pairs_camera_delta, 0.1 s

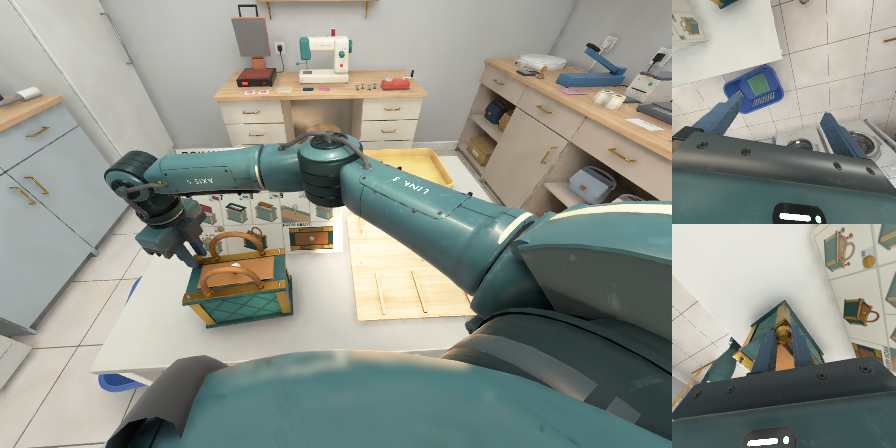R -303 71 523, 1 69 72, 24 -70 67, 21. L -547 14 194, 0 69 72, -39 66 -64, 110. Base. Head -29 46. Camera 575, 0 -70 -72

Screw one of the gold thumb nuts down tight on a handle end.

R: position x=-1 y=+1 z=+1 rotation rx=+0.0 ry=+20.5 rz=+21.9 grip=-21 | L: position x=-1 y=+0 z=+1 | head pan=+0.1 tilt=+0.0
